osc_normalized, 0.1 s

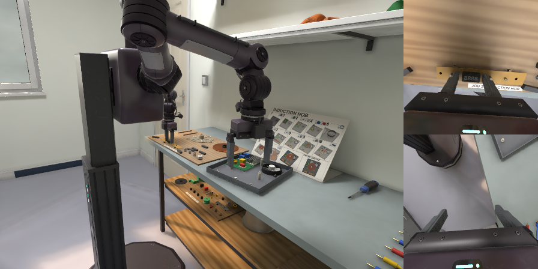R 201 -520 213, 0 0 -100, 97 -25 0, 110. L 349 292 33, 0 0 -100, 5 -100 0, 53. Base. Camera -277 -964 466, 55 79 -27, 83 -56 2

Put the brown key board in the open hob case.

[0.000, 0.000, 0.000, 0.000, 0.000, 0.000, -1.00, -0.003, 0.001, -0.001, 0.000, 0.000, 0.000, 0.36, 0.000, 0.000, 0.000]
